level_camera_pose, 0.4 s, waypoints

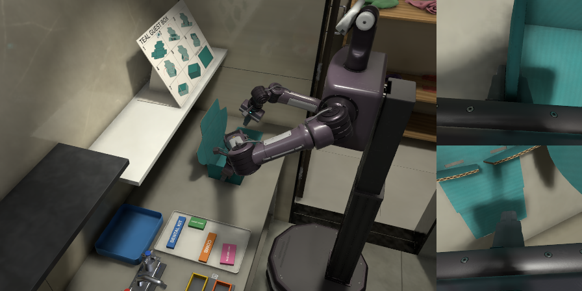R 115 1160 1483, -27 94 23, -81 -35 47, 0. L 2 1255 1205, -33 94 13, 35 0 94, 10. Base. Camera 1276, -1 66 75, 100 2 0
R529790621473594523419465547000 L500814551467594513535500594010 B500500500

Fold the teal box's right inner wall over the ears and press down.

R531793627470592525440461570000 L501816551465593513534500594009
